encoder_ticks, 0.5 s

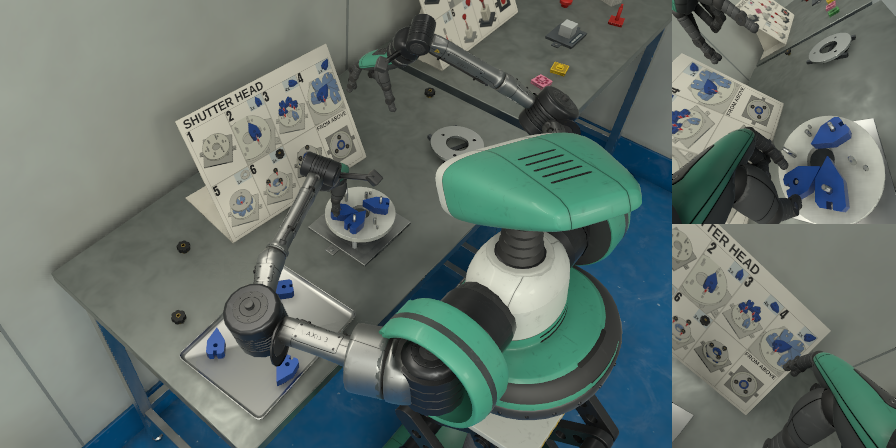R joints 81 57 -46 99 -116 89 -149, 579 -292 221, -1 0 -100, 100 0 -1, 96, tips 15 -12 123, 23 106 124, 6 106 125, -10 40 66, -21 39 60. L joints 89 23 -79 96 74 -62 15, 500 -88 89, -2 0 -100, -52 85 1, 23, tips 15 -19 124, 15 -69 126, 7 -45 63, -10 -43 56, -22 -42 51. Torso joints 221. Base. Camera -148 669 1152, 43 -50 -75, -75 -66 0
2975,2696,1523,3172,723,3064,354,96,15,-12,123,23,106,124,6,106,125,-10,40,66,-21,39,60,3060,2310,1146,3139,2888,1342,2215,23,15,-19,124,15,-69,126,7,-45,63,-10,-43,56,-22,-42,51,221,0,0,2048

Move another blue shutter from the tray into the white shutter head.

2972,2697,1522,3172,722,3061,354,96,15,-12,123,23,106,124,6,106,125,-10,40,66,-21,39,60,3031,2459,1248,3204,3174,1233,1756,40,15,-9,124,15,-84,126,6,-44,74,-10,-41,66,-21,-40,58,223,0,0,2048
